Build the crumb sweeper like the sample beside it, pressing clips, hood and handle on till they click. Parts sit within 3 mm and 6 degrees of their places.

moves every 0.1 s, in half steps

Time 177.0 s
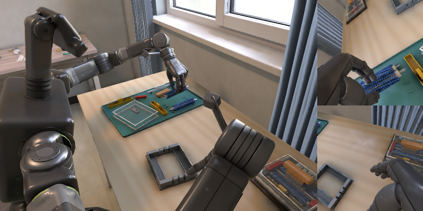C532 R522607355449578536581528552096t515488623i521606624m504606625r487607622l472604602e474591273 L509627490500600500442500581019t515470624i523436625m507436625r490459557l479459552e424601519

L480462397500464500500e486480508
L478480390498462501500e495486503
L478490390497460499500r500498499e505488497
L480496393497458499500
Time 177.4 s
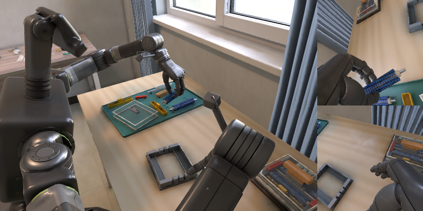C532 R522608355449578536581528552096t515488623i521606624m504606625r487607622l472604602e474591273 L505622469500600501423500563019t515470624i523436625m507436625r490458556l478458551e423597520

L480498397499460498500
L480498400498460501500
L481498402498460501500
L481498402498458501500
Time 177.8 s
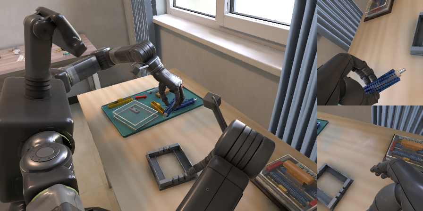C532 R522608355449578536581528552096t515488623i521606624m504606625r487607622l472604602e474591273 L502622449500600500408500540019t515470624i523436625m507436625r490457556l478458551e430594516

L481496402499458498500
L480496400500458500500e578474439
L480498400500460500500e583470425
L480498397498460501500e584470410
